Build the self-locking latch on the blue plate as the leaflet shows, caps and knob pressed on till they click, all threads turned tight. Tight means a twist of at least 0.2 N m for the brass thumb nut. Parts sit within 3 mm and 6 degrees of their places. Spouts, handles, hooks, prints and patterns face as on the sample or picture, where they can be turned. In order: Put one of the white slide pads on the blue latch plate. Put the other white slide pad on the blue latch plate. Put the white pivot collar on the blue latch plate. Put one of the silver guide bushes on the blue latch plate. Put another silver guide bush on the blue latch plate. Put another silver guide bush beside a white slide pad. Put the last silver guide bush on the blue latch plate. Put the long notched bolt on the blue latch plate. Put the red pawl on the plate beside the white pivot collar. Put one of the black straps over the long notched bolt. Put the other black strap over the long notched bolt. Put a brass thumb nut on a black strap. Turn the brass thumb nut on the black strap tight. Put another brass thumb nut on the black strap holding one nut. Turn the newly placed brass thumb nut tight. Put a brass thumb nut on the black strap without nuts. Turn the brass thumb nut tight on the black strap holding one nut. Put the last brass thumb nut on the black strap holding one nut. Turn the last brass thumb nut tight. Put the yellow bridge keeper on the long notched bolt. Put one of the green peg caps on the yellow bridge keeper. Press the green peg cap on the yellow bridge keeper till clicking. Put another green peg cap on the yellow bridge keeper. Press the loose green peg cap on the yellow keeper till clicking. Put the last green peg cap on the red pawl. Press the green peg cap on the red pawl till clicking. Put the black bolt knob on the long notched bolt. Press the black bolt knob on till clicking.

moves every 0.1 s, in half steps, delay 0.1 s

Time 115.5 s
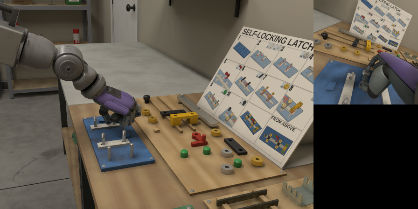C520 R477591447500596528600497509000t518535603i519562604m507533576r492530569l483531561e427535420

R497526497t500502500i500496499
Ri500496501
hold
R491518497
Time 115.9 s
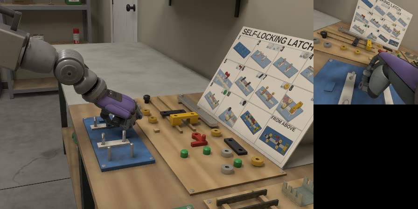C520 R478593447501596528600496509000t518533605i519560599m507533575r492530569l483531561e427537420

hold
R494512497
R497504497
R499498499t500502499i500499502r500500499
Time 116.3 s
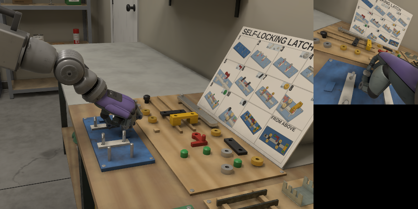C520 R478593447501596528600496509000t518533605i519560600m507533575r492530569l483531561e427537420

R499498499500500503500t500500499i500500499r500500501
R496498499t500500499i500501498r499500500
R496496499t500499499i500501499r500500499
Rt500499499r500500499
